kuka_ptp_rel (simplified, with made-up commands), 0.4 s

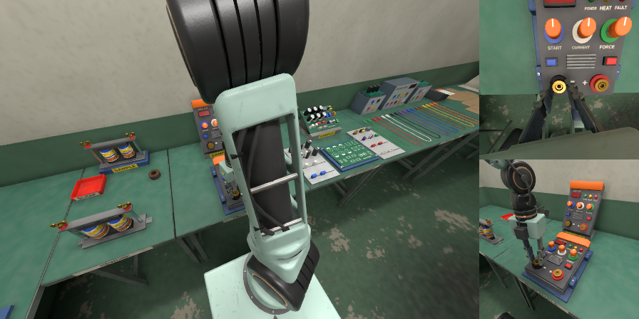R joints -30 16 -36 136 19 32 146, 351 -19 95, -1 0 -100, 22 -98 -1, 30. Torso joints 323. Base. Camera -6 105 681, 64 -26 -72, -37 -93 0

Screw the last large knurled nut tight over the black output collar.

PTP_REL {A1 -3.44, A2 0.72, A3 -4.18, A4 0.02, A5 3.02, A6 0.70, A7 15.99}
GRIP(15.6)
